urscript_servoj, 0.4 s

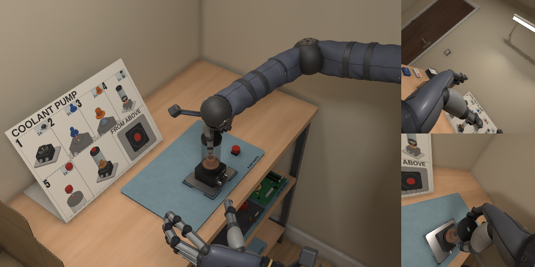R joints 75 24 -86 78 51 -112 134, 594 -204 1012, 1 0 -100, 10 -99 0, 49, tips 14 11 124, 24 75 126, 6 75 126, -10 43 56, -22 42 51. L joints -3 30 -1 129 15 -19 103, 532 206 1227, 60 -79 11, -77 -61 -19, 96, tips 15 12 123, 21 -106 124, 4 -106 125, -13 -107 122, -28 -104 102. Torso joints 816. Camera 426 673 1860, 16 -72 -68, -97 -23 0
servoj([1.3062, 0.4121, -1.4958, 1.3551, 0.8830, -1.9595, 2.3395]) # right
rq_move(124) # right
set_thumb([0.014, 0.011, 0.124]) # right
set_index([0.024, 0.075, 0.126]) # right
set_middle([0.006, 0.075, 0.126]) # right
set_ring([-0.010, 0.043, 0.056]) # right
set_little([-0.022, 0.042, 0.051]) # right
servoj([-0.0443, 0.5284, -0.0202, 2.2464, 0.2631, -0.3276, 1.7958]) # left
rq_move(0) # left
set_thumb([0.015, 0.012, 0.123]) # left
set_index([0.021, -0.106, 0.124]) # left
set_middle([0.004, -0.106, 0.125]) # left
set_ring([-0.013, -0.107, 0.122]) # left
set_little([-0.028, -0.104, 0.102]) # left
set_torso([0.816])

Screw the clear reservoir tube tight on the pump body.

servoj([1.3313, 0.4399, -1.5384, 1.4089, 0.8839, -1.9044, 2.2604]) # right
rq_move(94) # right
set_thumb([0.015, 0.004, 0.124]) # right
set_index([0.024, 0.083, 0.126]) # right
set_middle([0.006, 0.083, 0.126]) # right
set_ring([-0.010, 0.042, 0.057]) # right
set_little([-0.021, 0.041, 0.052]) # right
servoj([-0.0438, 0.5301, -0.0195, 2.2482, 0.2645, -0.3291, 1.7967]) # left
